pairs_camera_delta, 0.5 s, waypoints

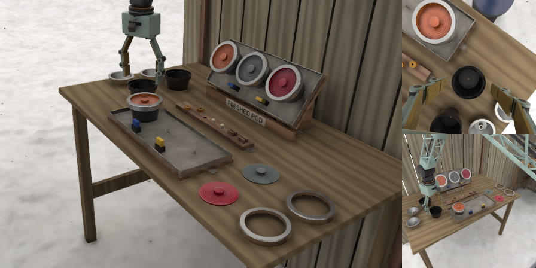R -226 -224 1677, -5 89 46, -89 -25 38, 135. Base. Camera 679, 5 -89 -46

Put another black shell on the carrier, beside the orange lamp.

position x=-1 y=+32 z=+17 | base forward=+0 left=+0 turn_left=+0.0
